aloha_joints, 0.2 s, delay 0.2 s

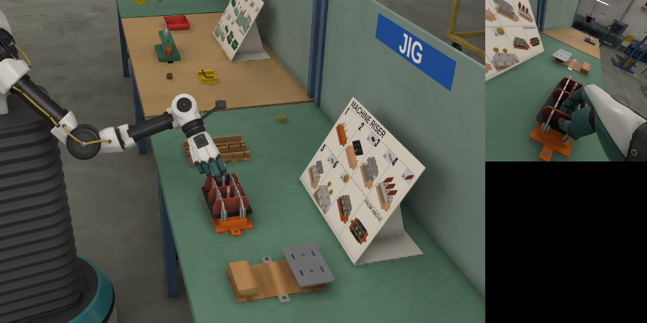R joints 34 23 72 -23 -88 92, 542 -534 73, 29 -14 -95, -15 -98 9, 8, tips 15 35 124, 23 58 125, 6 58 125, -10 42 56, -22 41 51. Torso joints 354. Base. Camera -19 -1881 960, 37 79 -50, 91 -42 1
[0.592, 0.397, 1.257, -0.401, -1.535, 1.603, 0.09, 0.015, 0.035, 0.124, 0.023, 0.058, 0.125, 0.006, 0.058, 0.125, -0.010, 0.042, 0.056, -0.022, 0.041, 0.051, 0.354, 0.000, 0.000, 0.000]

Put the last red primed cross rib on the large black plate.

[0.636, 0.415, 1.311, -0.391, -1.615, 1.547, 0.11, 0.015, 0.034, 0.124, 0.023, 0.061, 0.125, 0.007, 0.060, 0.125, -0.010, 0.042, 0.056, -0.021, 0.041, 0.051, 0.354, 0.000, 0.000, 0.000]
